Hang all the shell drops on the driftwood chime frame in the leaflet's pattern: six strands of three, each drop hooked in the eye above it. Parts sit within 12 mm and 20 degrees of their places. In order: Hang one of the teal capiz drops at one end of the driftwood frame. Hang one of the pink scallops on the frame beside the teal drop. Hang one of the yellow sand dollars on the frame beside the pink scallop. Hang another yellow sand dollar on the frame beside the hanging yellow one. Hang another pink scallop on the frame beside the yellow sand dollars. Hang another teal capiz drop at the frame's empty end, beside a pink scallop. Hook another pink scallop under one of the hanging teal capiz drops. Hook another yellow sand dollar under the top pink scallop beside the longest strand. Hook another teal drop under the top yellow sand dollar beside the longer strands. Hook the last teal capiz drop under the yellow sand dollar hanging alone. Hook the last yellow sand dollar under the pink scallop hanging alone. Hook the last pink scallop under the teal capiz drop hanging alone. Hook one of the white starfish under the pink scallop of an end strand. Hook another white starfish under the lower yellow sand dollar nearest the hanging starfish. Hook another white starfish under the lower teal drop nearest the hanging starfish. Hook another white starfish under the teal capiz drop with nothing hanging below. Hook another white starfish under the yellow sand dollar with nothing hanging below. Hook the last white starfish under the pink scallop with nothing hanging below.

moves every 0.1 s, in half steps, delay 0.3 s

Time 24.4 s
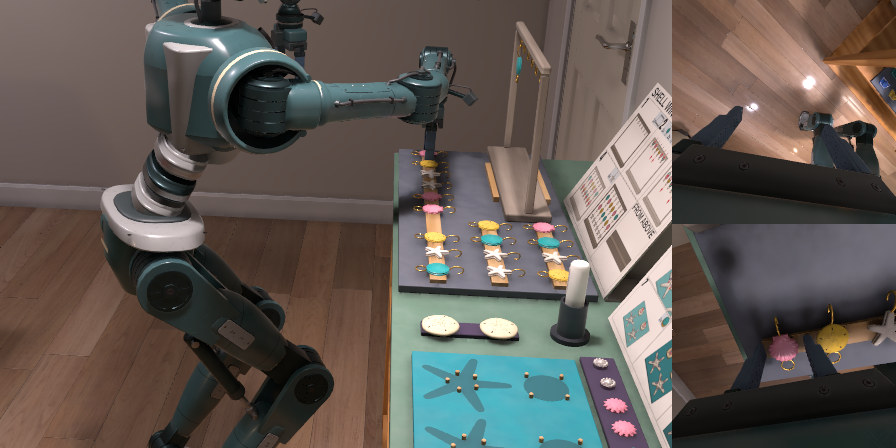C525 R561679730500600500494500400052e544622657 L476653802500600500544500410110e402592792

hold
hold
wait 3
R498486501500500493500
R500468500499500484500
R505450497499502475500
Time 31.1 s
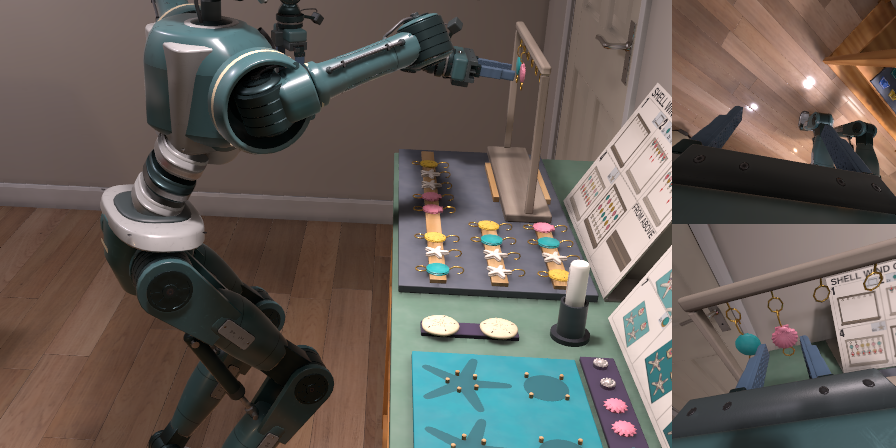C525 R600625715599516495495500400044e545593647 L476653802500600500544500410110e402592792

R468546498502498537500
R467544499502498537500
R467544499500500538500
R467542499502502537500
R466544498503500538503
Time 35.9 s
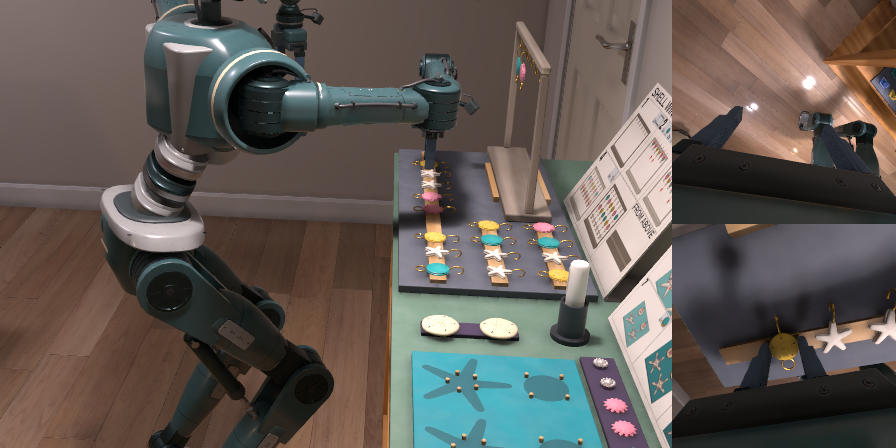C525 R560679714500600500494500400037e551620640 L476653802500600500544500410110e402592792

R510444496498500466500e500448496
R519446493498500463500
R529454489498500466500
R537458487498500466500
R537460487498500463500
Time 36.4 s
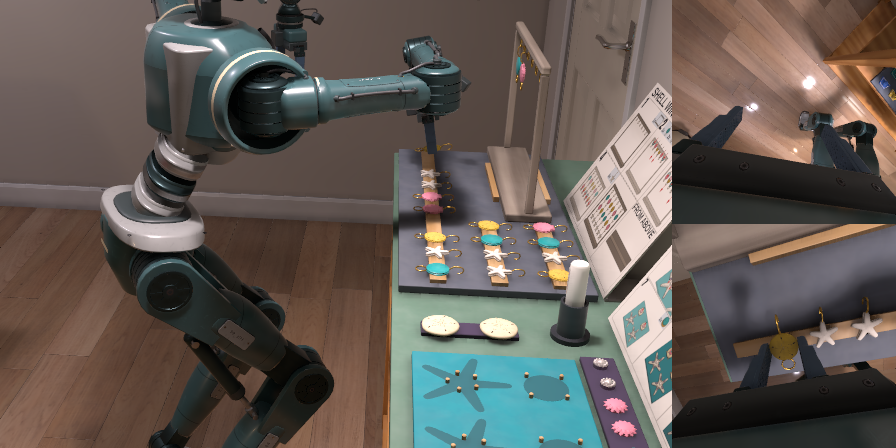C525 R562668714522598499494500400037e551612640 L476653802500600500544500410110e402592792

R535460488498500463500
R535458488497500464500
R537458487498502463500
R537458487498502463500
R535458488498500463500
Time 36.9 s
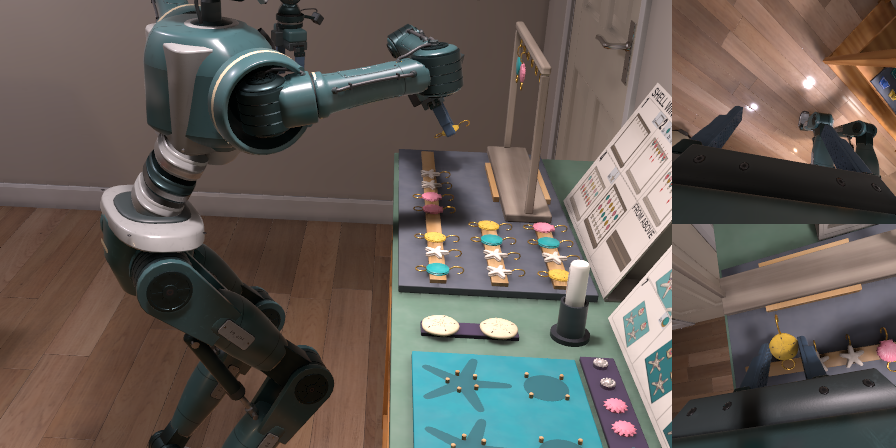C525 R571656710553585498495500400037e551603638 L476653802500600500544500410110e402592792

R535458488497500464500
R534456486497500464500
R532456487498500463500e493472497
R532456487498500463500
R533454489498500463500
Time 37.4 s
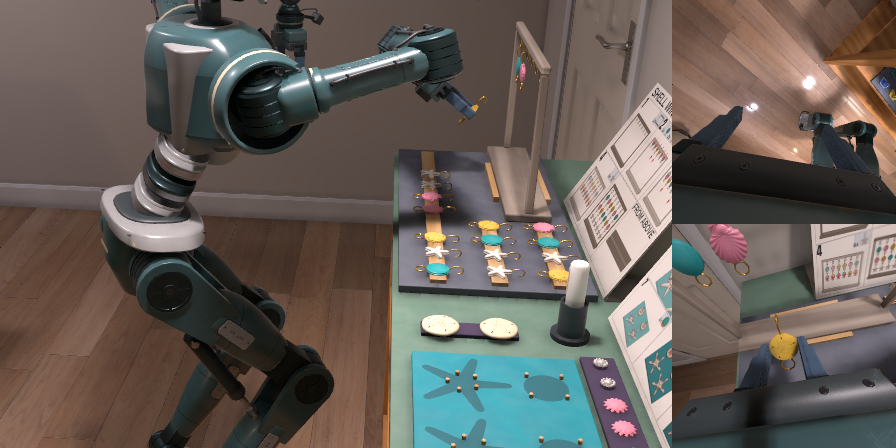C525 R581644707579561496495500400037e550597637 L476653802500600500544500410110e402592792

R532456487498500466500
R530454488499500465500
R530454488498500463500
R530456488498500463500
R533462489498500466500
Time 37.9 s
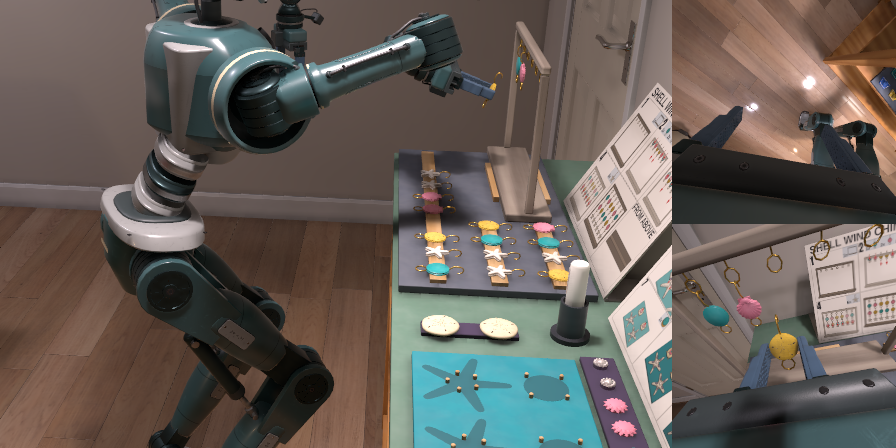C525 R590631703595531495495500400037e548591636 L476653802500600500544500410110e402592792

R534472491498500471500
R532484494499500479500
R525496499500500488500
R514500500
hold
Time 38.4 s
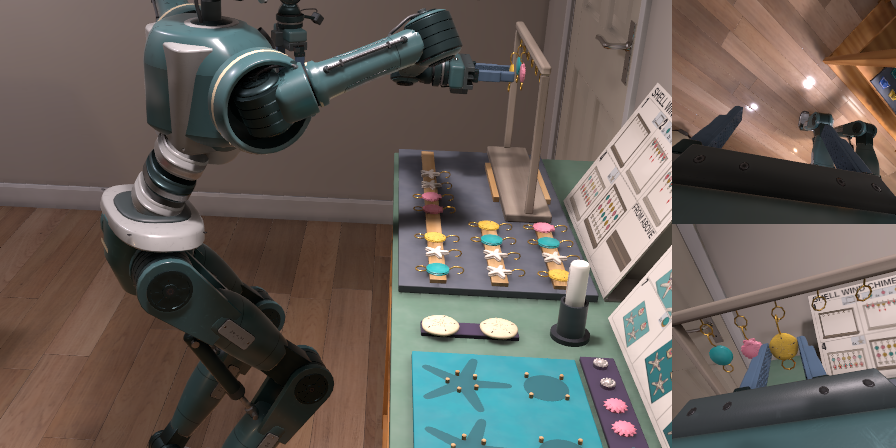C525 R599621700600499495495500400037e548589635 L476653802500600500544500410110e402592792

R500500500
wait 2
R506502499
R513502499
R518502498
R519502500
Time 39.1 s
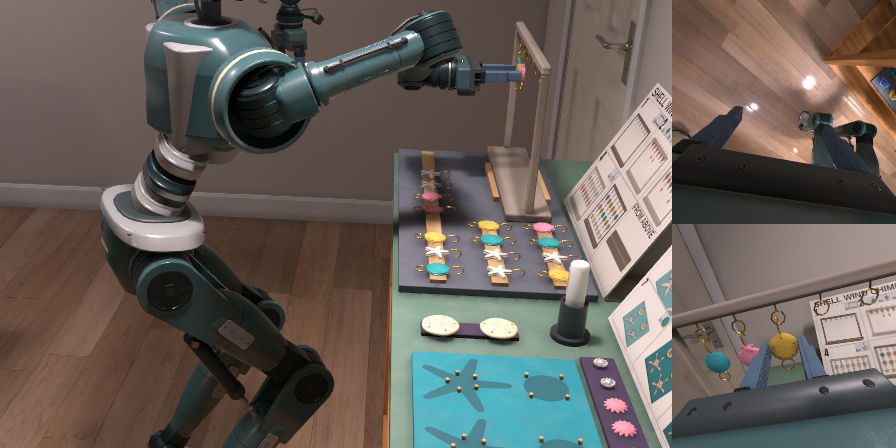C525 R601621700600497495495500400037e548590635 L476653802500600500544500410110e402592792

R514504500
R509508499
R504510500
R500512500
R498510501
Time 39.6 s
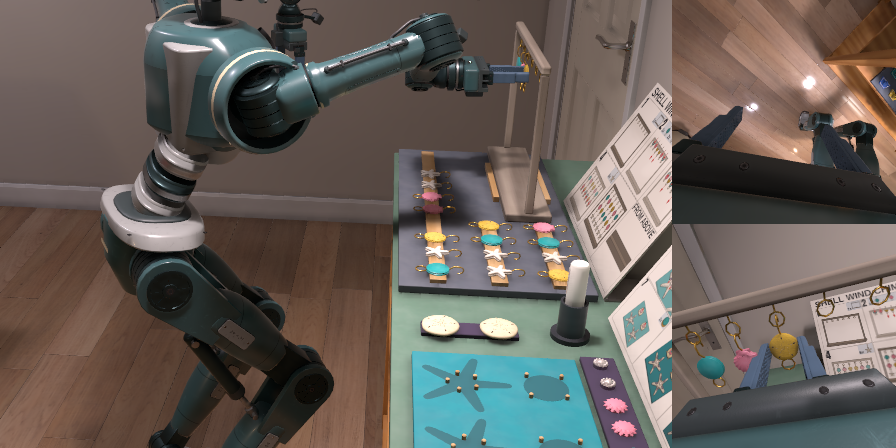C525 R606622700600497495495500400037e548591635 L476653802500600500544500410110e402592792

R498508501
R500504500
hold
hold
hold
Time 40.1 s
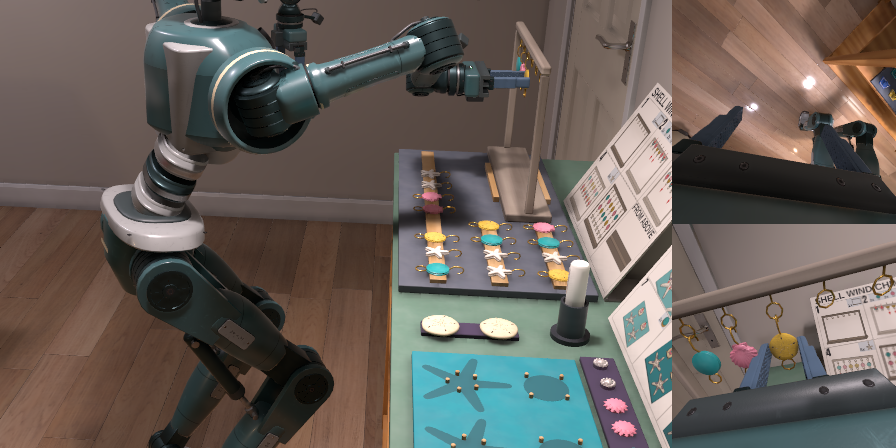C525 R606624700600497495495500400037e549592636 L476653802500600500544500410110e402592792

hold
R500502500501500502510
R500502500501500502506
hold
hold
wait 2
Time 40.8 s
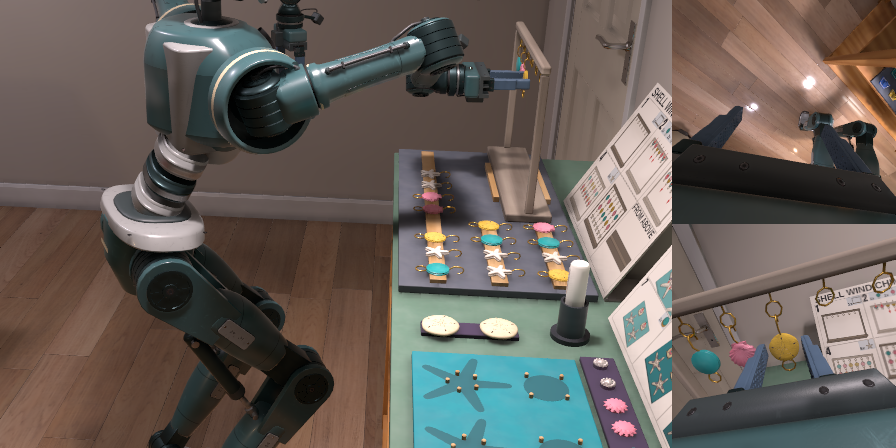C525 R606624700600497495495500400043e549592636 L476653802500600500544500410110e402592792

R484500501500500507500e496488500
R467500497499500517500
R458504481500500526500
R458512458501500532500
R466520430501500532500
R475526407503500531500
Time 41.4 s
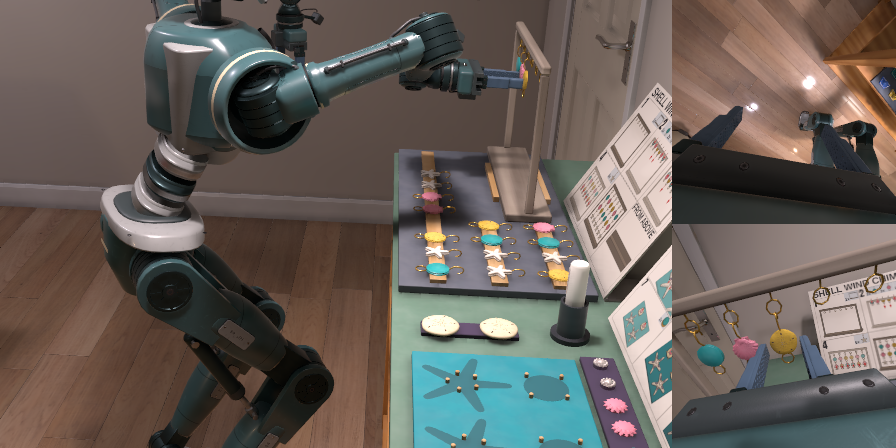C525 R601625699600506495495499400043e548590635 L476653802500600500544500410110e402592792

R483530397502500529500
R485530396501500528500
R482530396502500529500e477506387
R482528396502502529500
R482528398500502531500
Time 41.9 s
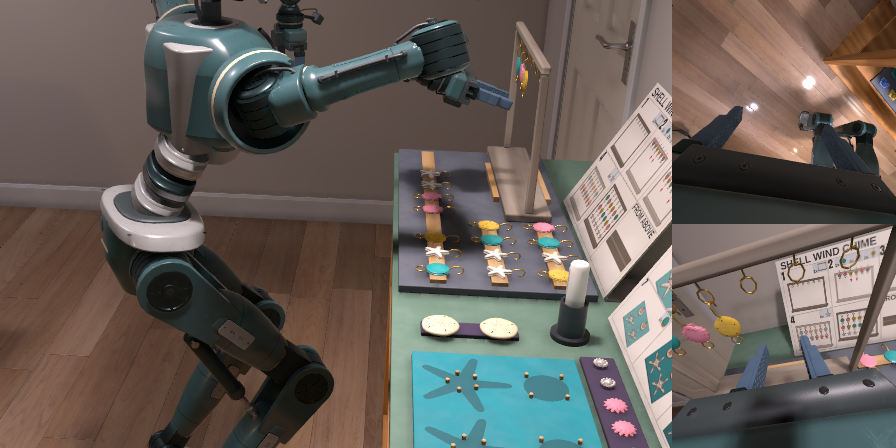C525 R593632674593537496496500400043e548589605 L476653802500600500544500410110e402592792

R482532403501500532500
R484536418502500534500
R487540437501500535503
R490542461500500538500
R491542477500500538504
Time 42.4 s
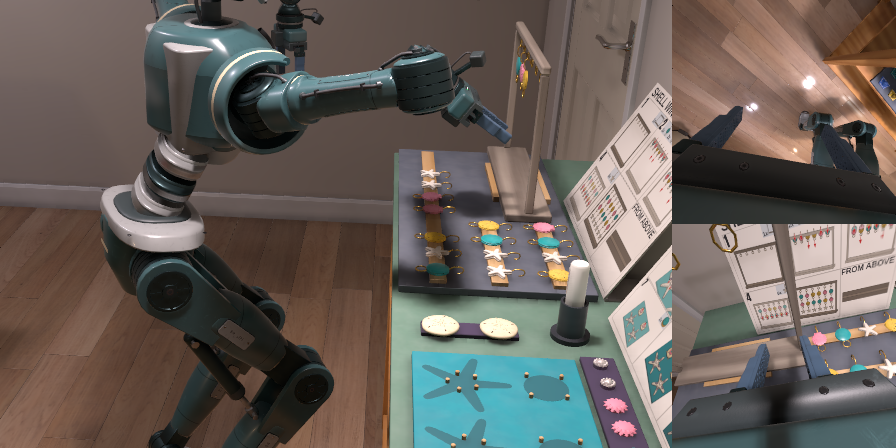C525 R588641648577564497495501400043e537595576 L476653802500600500544500410110e402592792

R491542482502500537500
R492542484502500537500
R492542484502500537500
R491540485502500537503
R489540483502500537500e503498505
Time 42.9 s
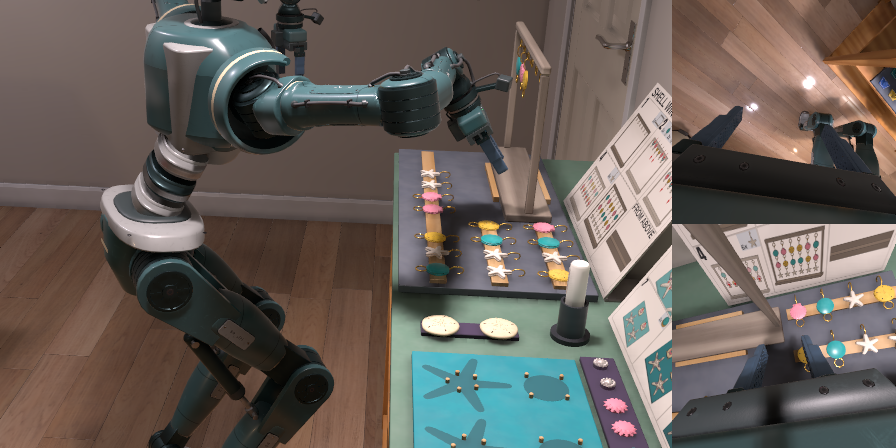C525 R585652640553585498496500400048e534599570 L476653802500600500544500410110e402592792

R491540482502500537500e506502506
R492538484502500537500e511510510
R491538485502500537500e512510511
R493530488501500528500e510504513
R495520492500500519503
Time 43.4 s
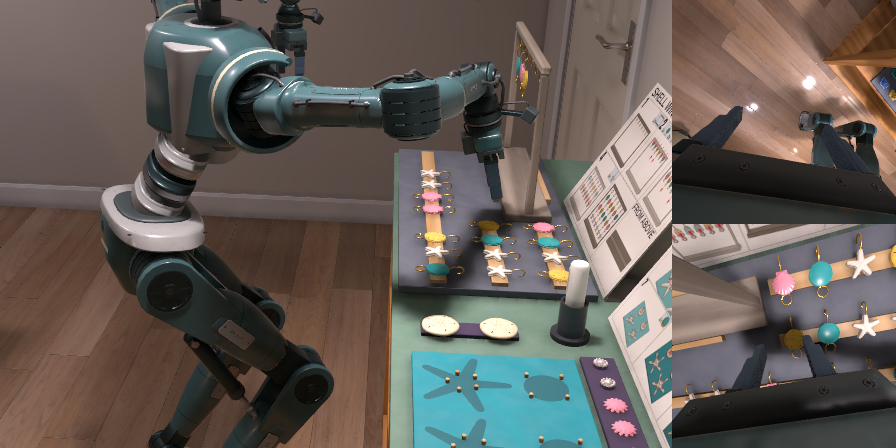C525 R582663636519598500495501400051e535601571 L476653802500600500544500410110e402592792

R498508497501500509500
R499502498
R500500500500500500500
R500500500
hold
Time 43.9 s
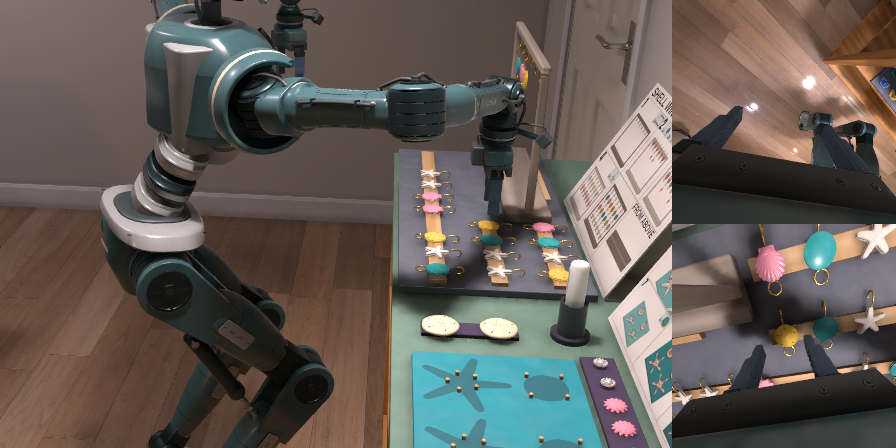C525 R580669633500600501495501400054e537602573 L476653802500600500544500410110e402592792

hold
R499520498
R498538497500502500500
R501540497
R502530499
R500522500
R500516500
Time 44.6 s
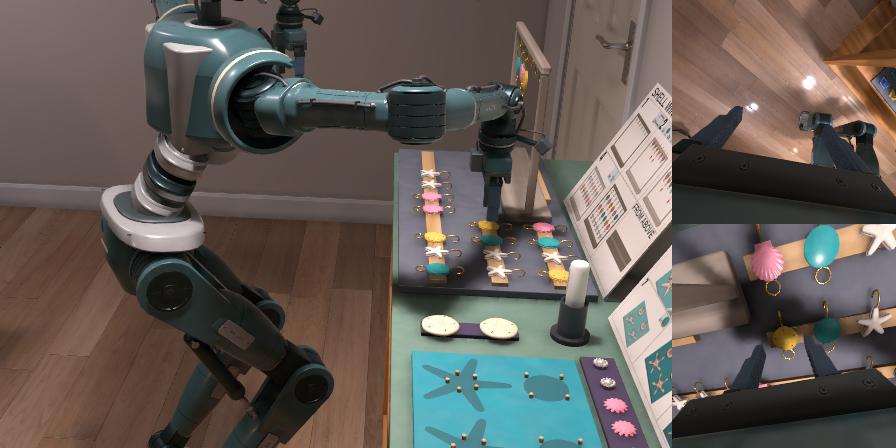C525 R580673633500600500495500400054e537604573 L476653802500600500544500410110e402592792

R500510500
hold
hold
R500502500500500500477
hold
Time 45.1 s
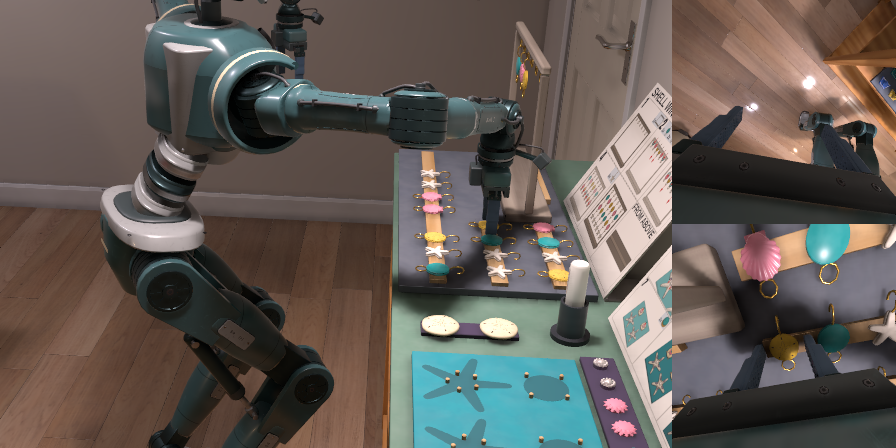C525 R580679633500600500494500400054e538605573 L476653802500600500544500410110e402592792

hold
R499502503
hold
hold
R500502500501500502493
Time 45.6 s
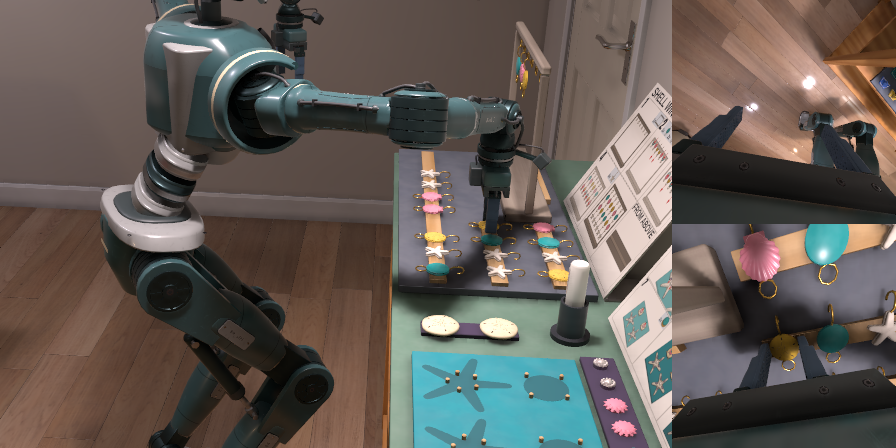C525 R580679633500600500494500400038e538605573 L476653802500600500544500410110e402592792

R500502500501500502504
R500502500500500500500
hold
hold
hold
hold
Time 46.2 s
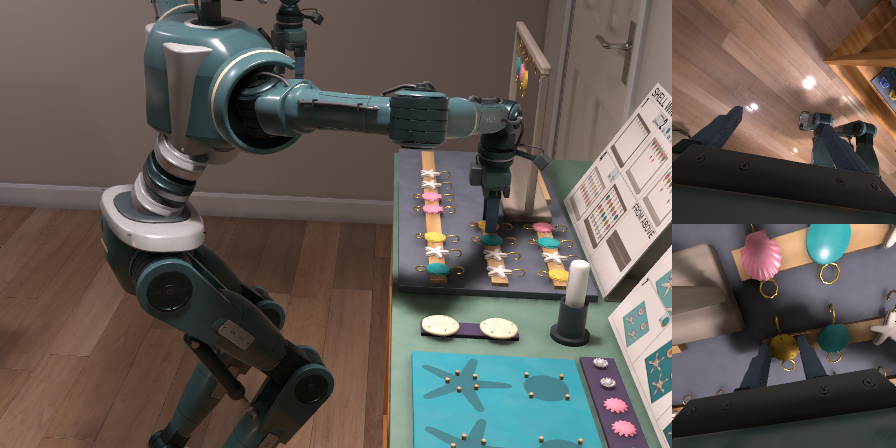C525 R580679633500600500494500400037e538605573 L476653802500600500544500410110e402592792

R500486500500500493500
R500466500498500482500
R500448500498500473500
R502442503499500468500
R506444510499500465500
R508450514498500463500e490482495
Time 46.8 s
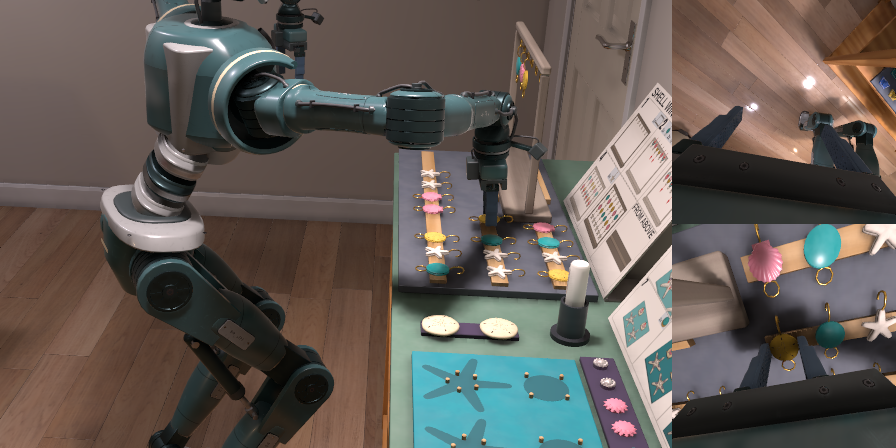C525 R580672633512599499495500400037e535604570 L476653802500600500544500410110e402592792

R511456517497500464500e496486498
R511456517498500466500e498488501
R511458517499500465500e499490503
R509456518498500463500
R509454518498500463500
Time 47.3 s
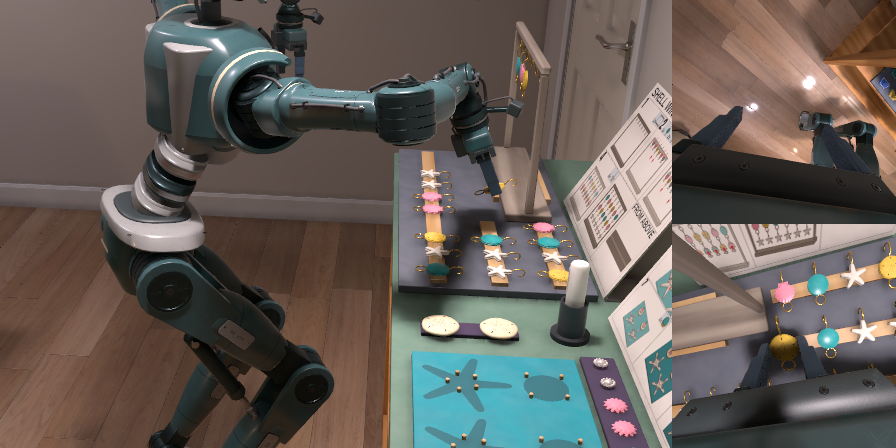C525 R583659636542591498495500400037e533602568 L476653802500600500544500410110e402592792

R509454518498500463500
R509454518498500463500
R510454520498500463500
R510456531499500465500
R511458545498502466500
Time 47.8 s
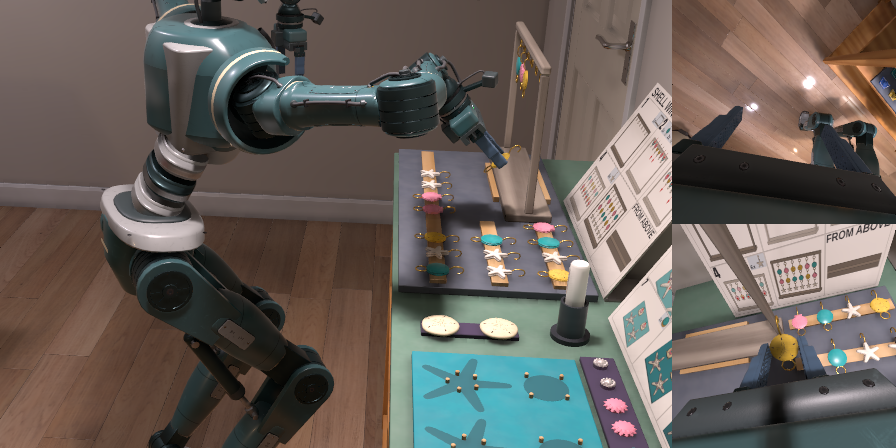C525 R585647641571571497495500400037e534599570 L476653802500600500544500410110e402592792

R516458563497502464500
R517460581498500463500e543464596
R519462592499500465500
R520460596498500466500
R518462597498500466500
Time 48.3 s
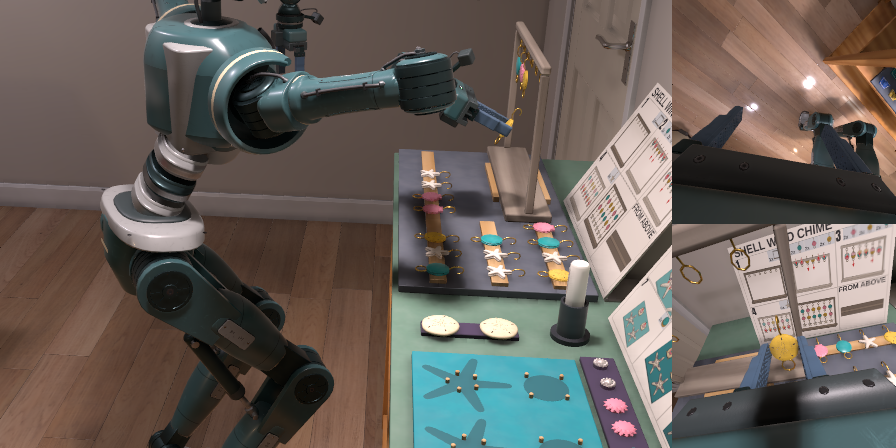C525 R590633657592539495495500400037e543592587 L476653802500600501544500410110e402592792

R518462593498498466500
R523468580499498468500
R527476559500500469500
R528486530499500479500
R524496509498498489500
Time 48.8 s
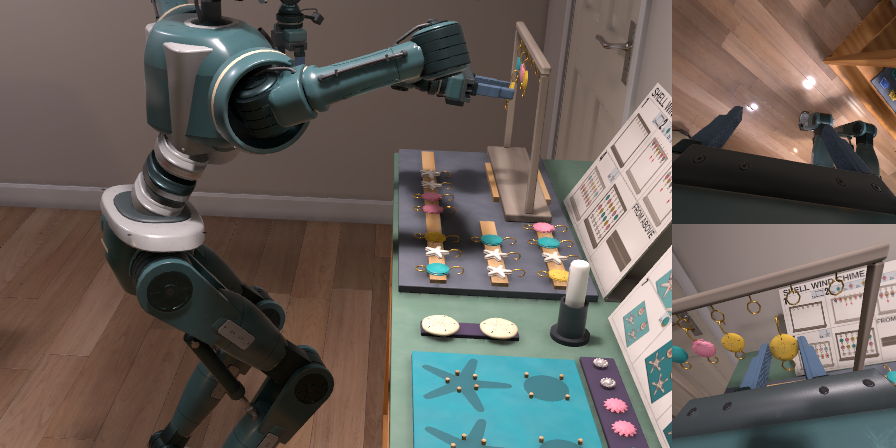C525 R595623682600508495495500400037e549589616 L476653802500600501544500410110e402592792

R515500498
hold
R500500500
hold
hold
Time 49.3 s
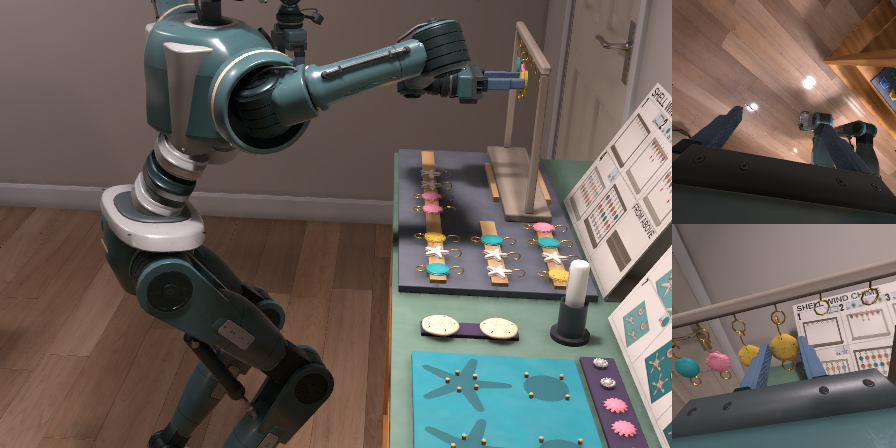C525 R600621686600497496496499400037e550590621 L476653802500600500544500410110e402592792

R507500500
R513500499
R518500498
R518500498e498496501
R514502500
R509506499
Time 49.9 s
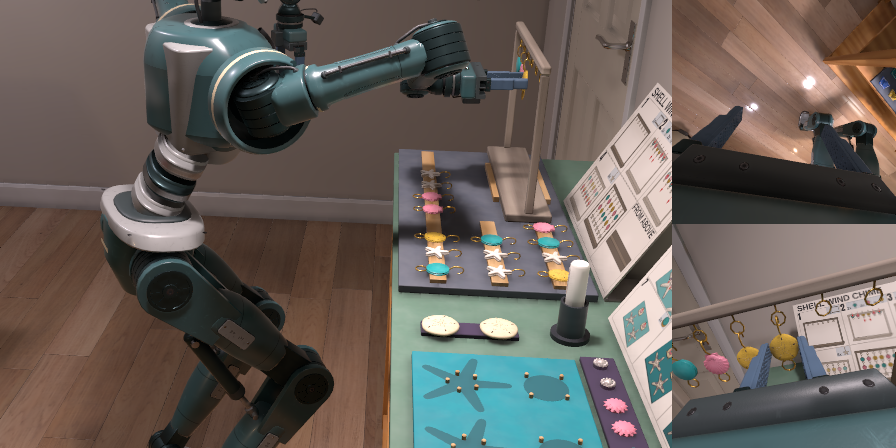C525 R603621686600497496496499400037e550590620 L476653802500600500544500410110e402592792

R504512500
R502514499
R500510500
R498506501
R498504501
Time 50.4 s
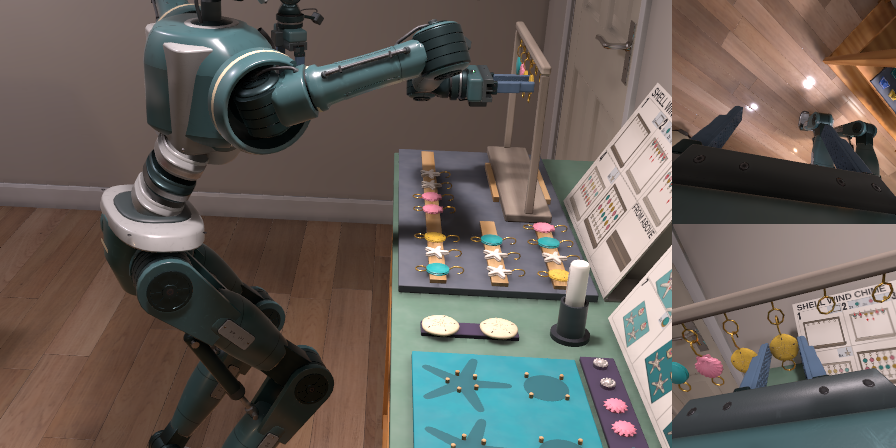C525 R605623686600497496496499400037e550591621 L476653802500600500544500410110e402592792

R500502500
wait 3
R500502500500502500510
R500502500501502502506
hold
hold
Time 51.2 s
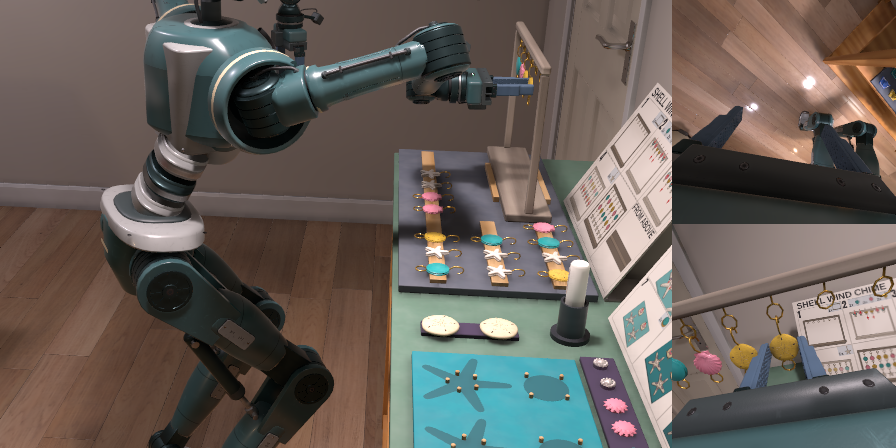C525 R605624686600497495495499400037e550591621 L476653802500600500544500410110e402592792

hold
hold
R487500501501500506500
R471500499502500515500
R461504491504502526500
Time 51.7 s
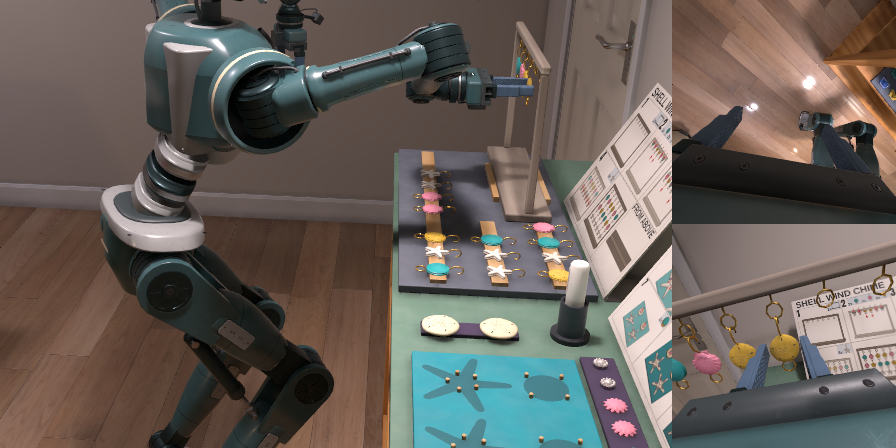C525 R605624686600498495495500400043e550592622 L476653802500600500544500410110e402592792

R457508480504502533500
R464518454505502535500
R475528426506504536500
R482534415506504536500
R482532415505502535500
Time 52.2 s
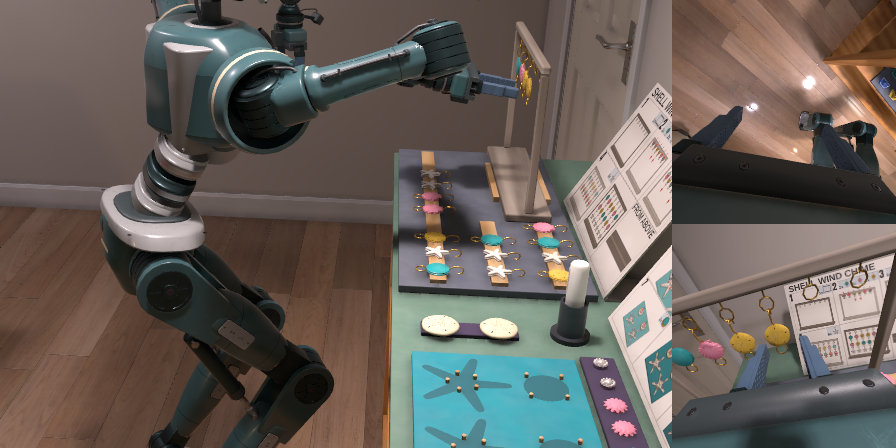C525 R596625682598519494494502400043e550590617 L476653802500600500544500410110e402592792

R481532416503502536500e473510406
R481532416504504537500e466512408
R483532416506504536500
R486532417506504536500
R491534421505504535500
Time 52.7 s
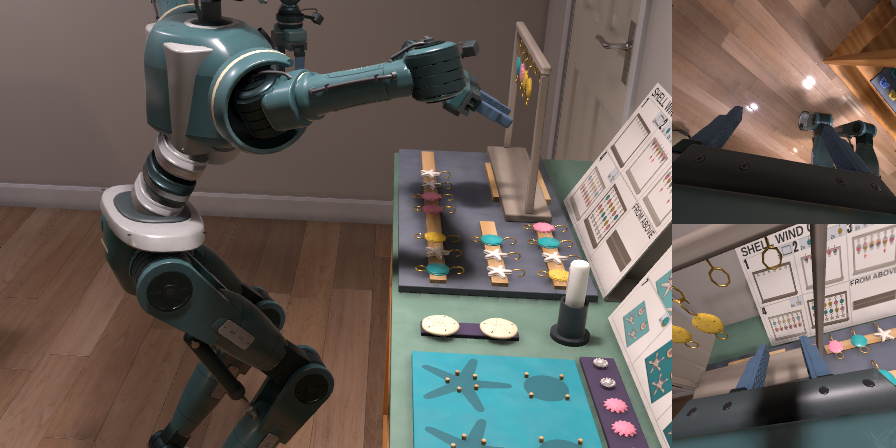C525 R590634659586551493489504401043e545592592 L476653802500600500544500410110e402592792

R494536426505502535500
R498536428505502535500
R502536428505504535500
R507536435503504536500
R511536442504502537500
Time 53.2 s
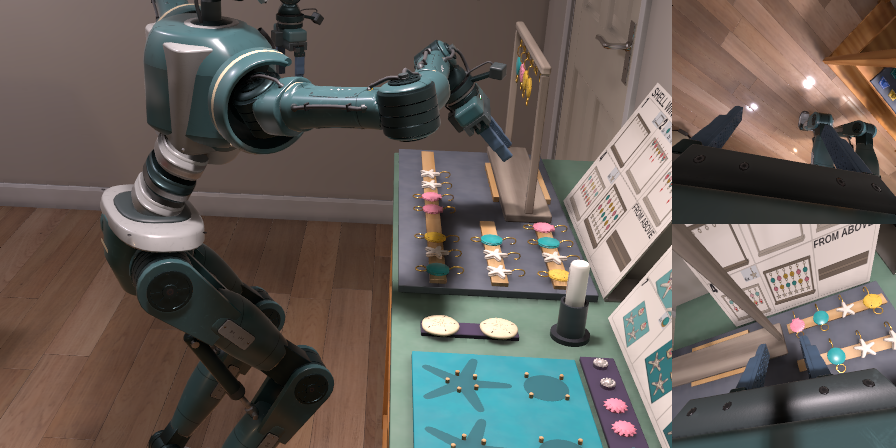C525 R587644637563578495485505401043e534600570 L476653802500600500544500410110e402592792

R519536455506502536500
R529536470505504535500
R538534486505504535500
R542534495505502535500e539482544
R545534500505502535500
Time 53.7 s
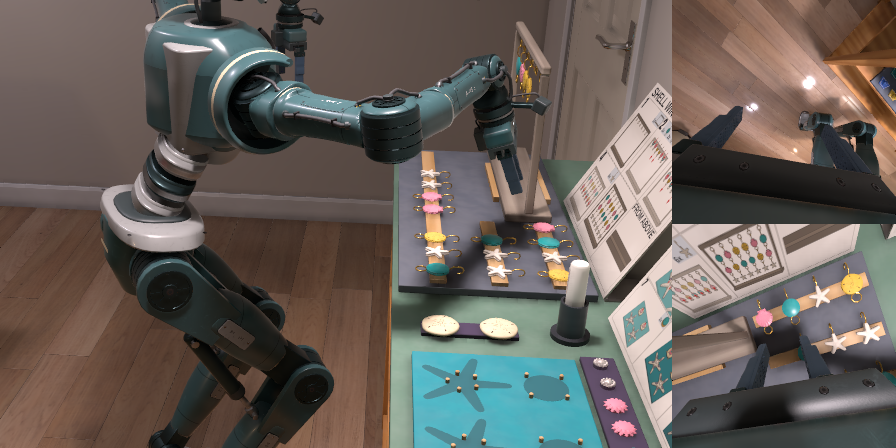C525 R591656621529596498479504402043e529606563 L476653802500600500544500410110e402592792

R545532505503504536506
R541534524503504536500
R536532546505502530509
R523524552504502521500
R511514545503502512500
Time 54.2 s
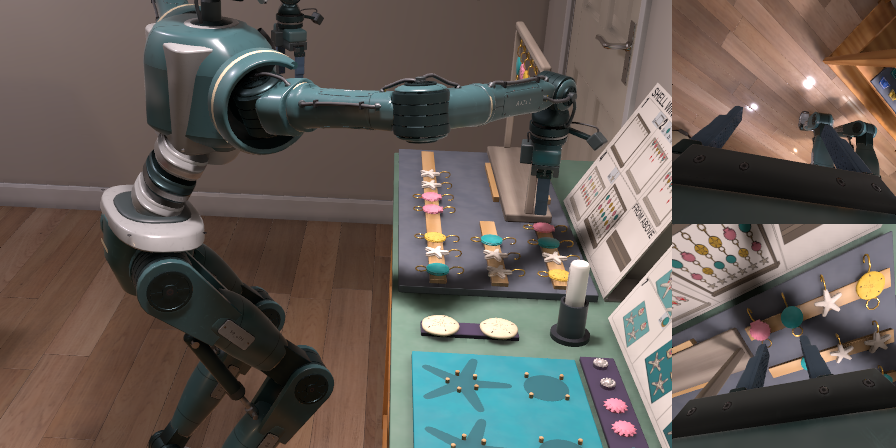C525 R602665622494600503476501403049e543604581 L476653802500600501544500410110e402592792

R504506526
hold
hold
hold
hold
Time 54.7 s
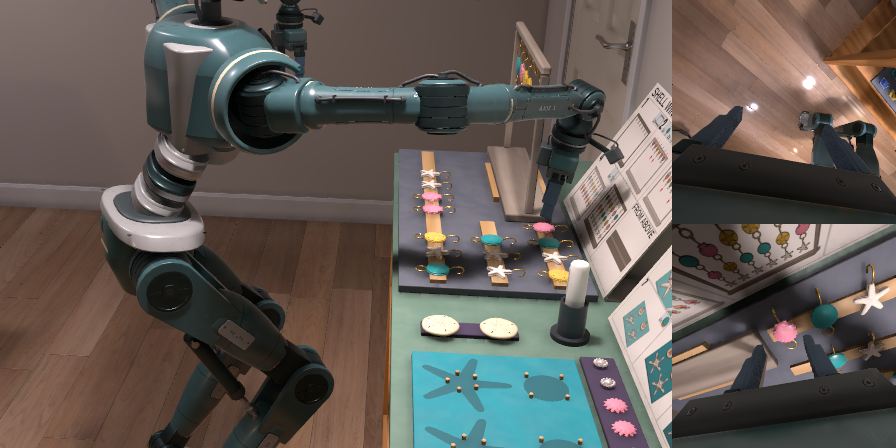C525 R605669632483598505475501403053e549606594 L476653802500600500544500410110e402592792

R499520498
R498538497498502501500
R498538497
R499528498e501506502
R500522500e498500501
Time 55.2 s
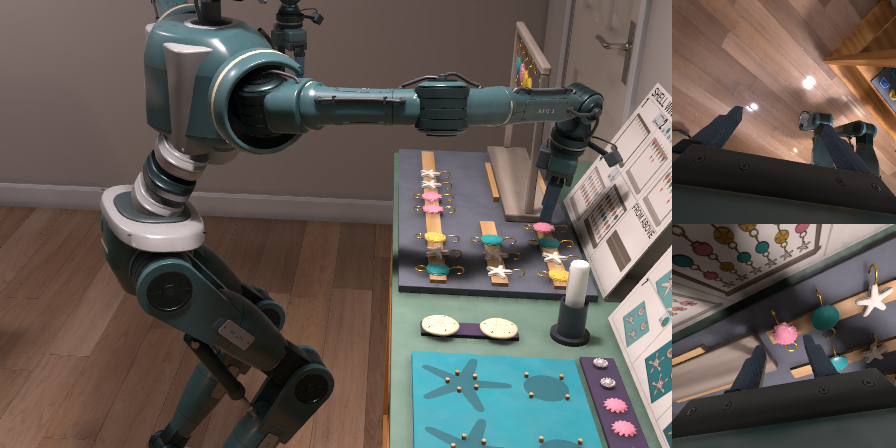C525 R605673631483598505474500403053e549608593 L476653802500600500544500410110e402592792

R500518500
R500512500
hold
hold
R500504500502500499478
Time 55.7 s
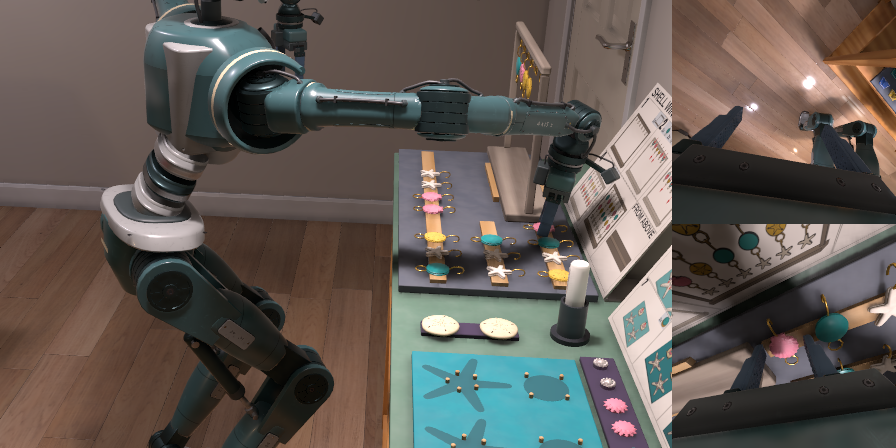C525 R605678631483598504474500404053e549609594 L476653802500600500544500410110e402592792

hold
hold
hold
hold
hold
hold
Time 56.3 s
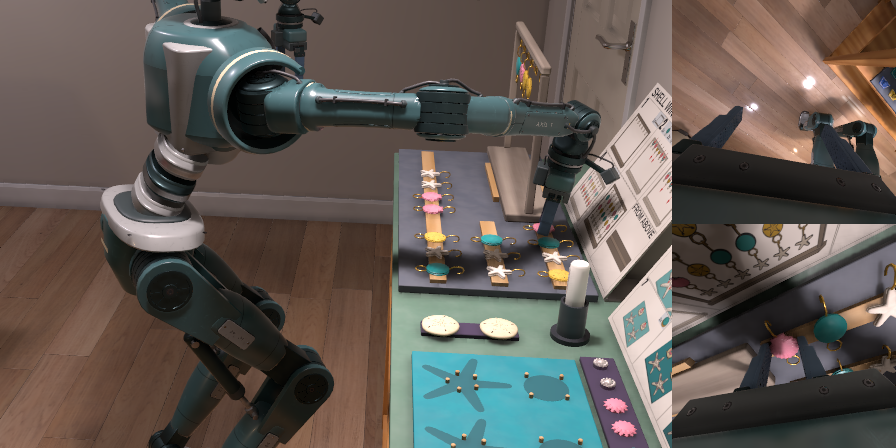C525 R605678631484599504474500404037e549609593 L476653802500600500544500410110e402592792

hold
R500480500
R498456497
R495444477500500496500
R492446460499500491500
R487456452499500484500
R477466455498500478500
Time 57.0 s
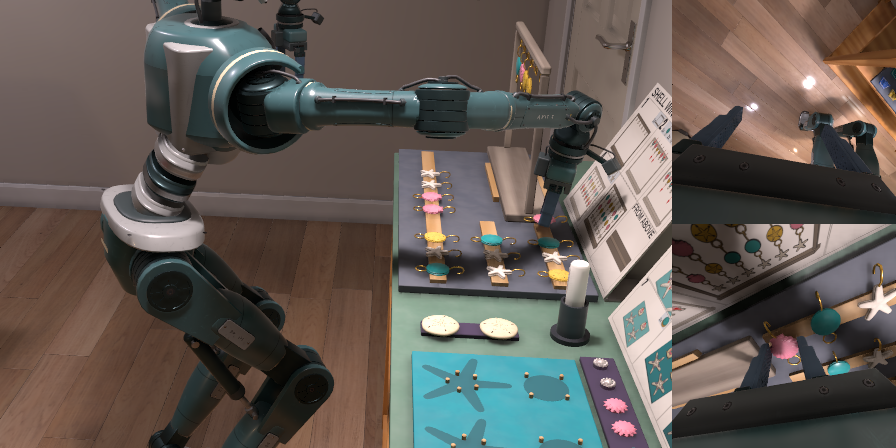C525 R605671629485599505474501403036e548606590 L476653802500600500544500410110e402592792

R463468471498500471500
R455464488498500466500
R451460497498500463500
R451460505498500463500
R458462516499500465500
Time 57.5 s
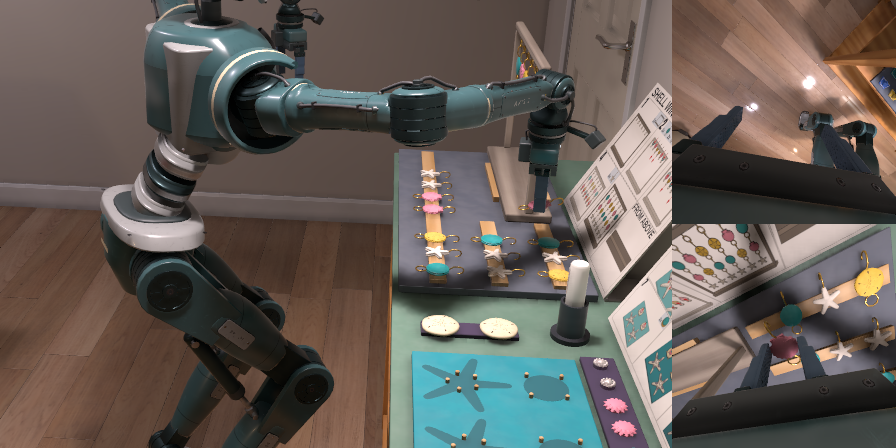C525 R598661620506600503474505403036e538604574 L476653802500600500544500410110e402592792

R469462529498500466500
R478460544498500466500e494486499
R488460560499498465500e511480514
R492458571498498463500e526474531
R496460573497500464500
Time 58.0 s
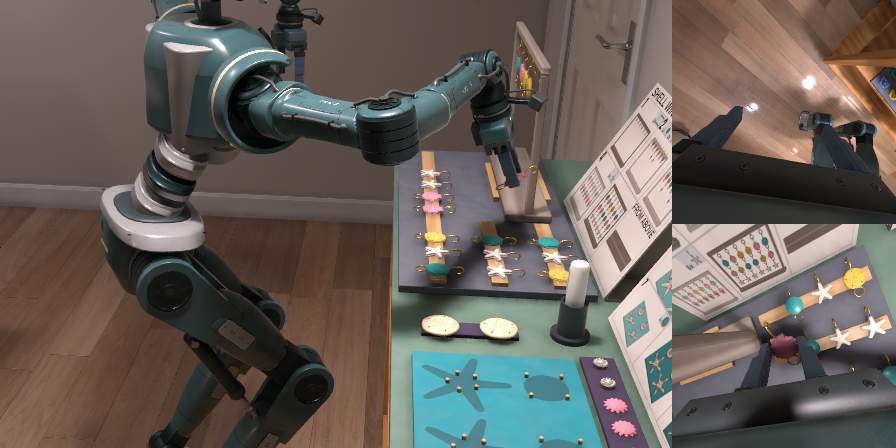C525 R587649626543590501478512403036e526605561 L476653802500600500544500410110e402592792

R502460572499500465500
R506462570499500465500
R511464566498500463500
R514464564498498463500
R516464560498498463500
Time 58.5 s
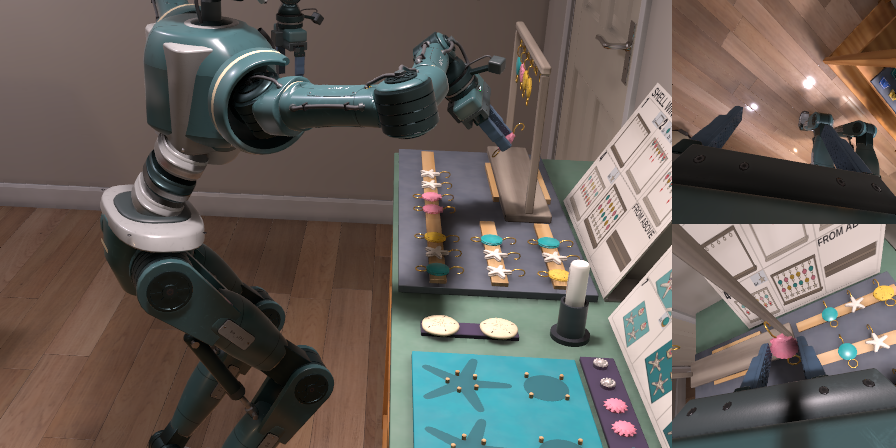C525 R588637646572570500483517403036e535597572 L476653802500600500544500410110e402592792

R515464559498500463500
R516464560498500463500e526474569
R518464559498500463500
R522468550499500465500
R524476539500500469500
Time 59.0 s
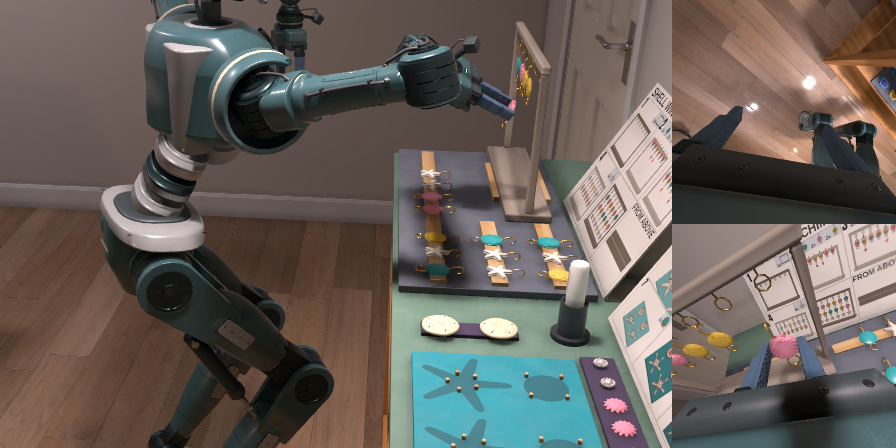C525 R592628661590544500490520402036e542592586 L476653802500600501544500410110e402592792

R527486521499500479500
R525494506500500488500
R514500500
hold
hold
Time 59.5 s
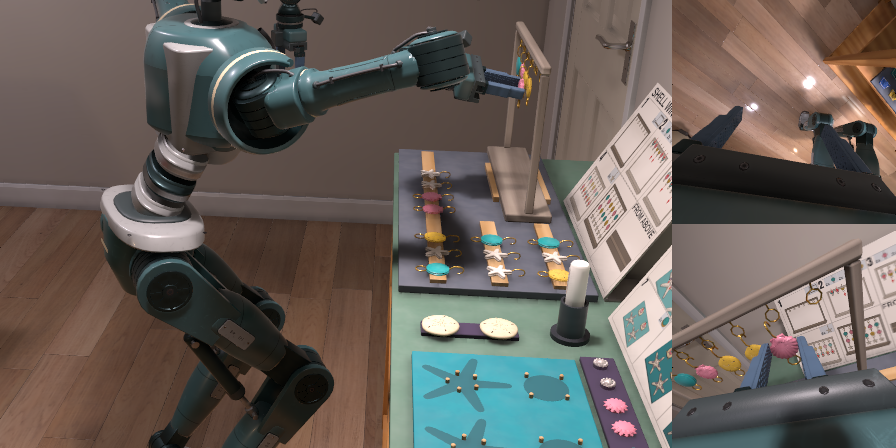C525 R598621672598518499495520402036e547590600 L476653802500600500544500410110e402592792

R499500498
hold
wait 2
R503500501507500500500
R504498500512500500500
R503498498513498499500
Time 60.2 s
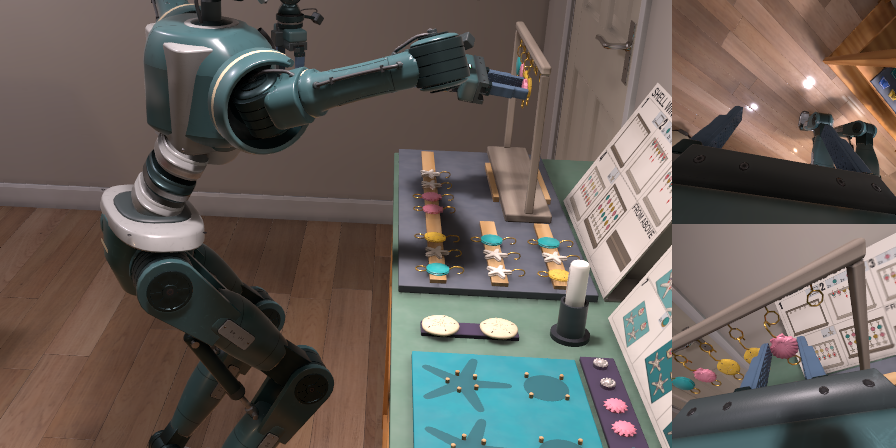C525 R599621671599517499496521402036e547590600 L476653802500600500544500410110e402592792

R503500498513498499500
R506502499
R510500501
R514500500
R516500499
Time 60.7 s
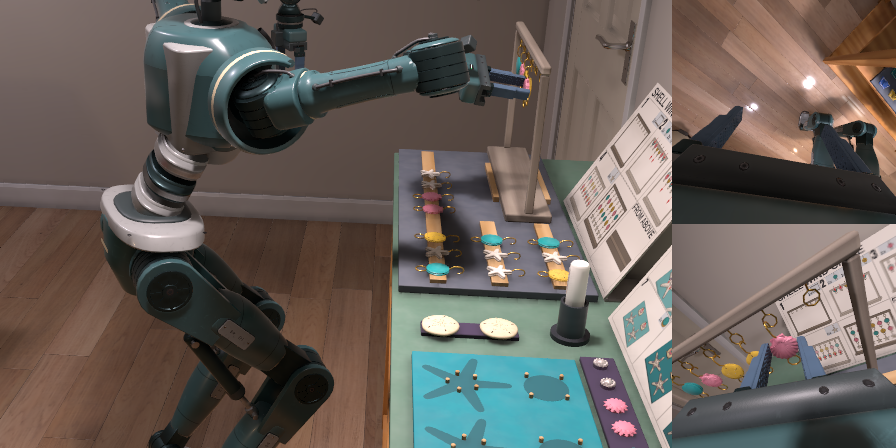C525 R600621671599516502497530405036e547592598 L476653802500600500544500410110e402592792

R515504498
R510508501
R504510500
R500512500
R500510500
